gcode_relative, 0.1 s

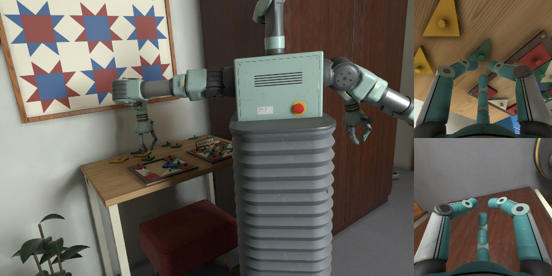R 321 -383 72, 14 -25 -96, 16 96 -23, 22, tips 0 -19 146, 16 9 146, -16 9 146. L 329 634 67, 0 -1 -100, 40 -92 1, 21, tips 0 19 146, 16 -9 147, -16 -9 146. Base. Camera -988 85 462, 95 17 -26, 15 -99 -9

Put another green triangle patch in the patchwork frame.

T1 G91 G1 X0.0 Y0.0 Z0.0 A0.0 B0.0 C0.0 S22.0
